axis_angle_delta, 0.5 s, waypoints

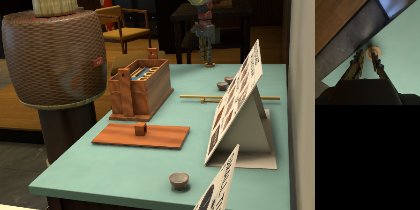R 418 696 823, 0 0 -100, 86 -50 0, 26. Base. Camera 1029 -1159 1313, -42 84 -35, 90 42 -9

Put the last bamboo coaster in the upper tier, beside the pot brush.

position: 0.0 0.0 -1.6; rotation: -0.54 -0.01 0.84 0.4
base: 0.0 0.0 0.0
